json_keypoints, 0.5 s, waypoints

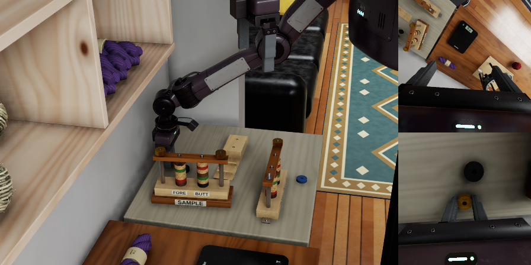R 559 -379 16, 0 0 -100, 53 85 0, 27. L 504 174 586, 0 0 -100, 0 100 0, 110. Base. Camera 902 1121 1014, -25 -83 -50, -95 31 -4
{"right": {"points": [559.4, -380.0, 135.7, 546.8, -399.4, 15.6, 571.7, -359.5, 15.8]}, "left": {"points": [504.4, 173.8, 706.1, 504.3, 239.0, 586.2, 504.2, 109.0, 586.0]}, "base": [0.0, 0.0, 0.000]}

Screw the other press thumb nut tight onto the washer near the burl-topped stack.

{"right": {"points": [488.7, -298.1, 212.6, 489.6, -308.3, 92.6, 489.0, -288.3, 92.5]}, "left": {"points": [503.8, 174.8, 706.3, 503.7, 239.8, 586.3, 503.6, 109.8, 586.3]}, "base": [0.1, 0.0, 0.000]}
